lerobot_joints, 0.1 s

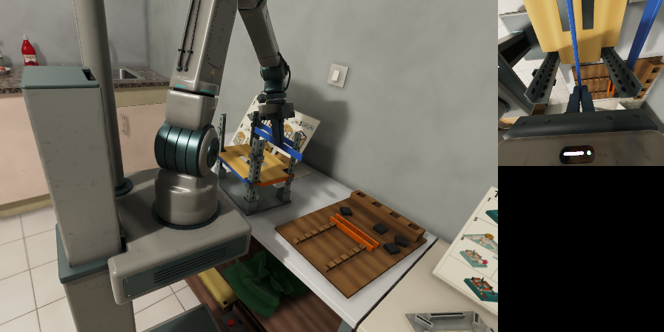R joints -43 15 -17 122 -18 53 -52, 414 108 266, 1 -35 -94, 100 0 1, 4. Torso joints 597. Base. Camera -148 -513 604, 52 71 -47, 83 -54 11
{"j1.pos": -42.7, "j2.pos": 15.2, "j3.pos": -16.9, "j4.pos": 122.4, "j5.pos": -17.6, "j6.pos": 53.2, "j7.pos": -52.2, "grip.pos": 4, "t1.pos": 597.0, "forward.pos": 0.0, "left.pos": 0.0, "turn_left.pos": 0.0}

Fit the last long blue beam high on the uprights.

{"j1.pos": -47.1, "j2.pos": 13.8, "j3.pos": -13.8, "j4.pos": 118.7, "j5.pos": -15.8, "j6.pos": 60.1, "j7.pos": -47.2, "grip.pos": 0, "t1.pos": 597.1, "forward.pos": 0.0, "left.pos": 0.0, "turn_left.pos": 0.0}
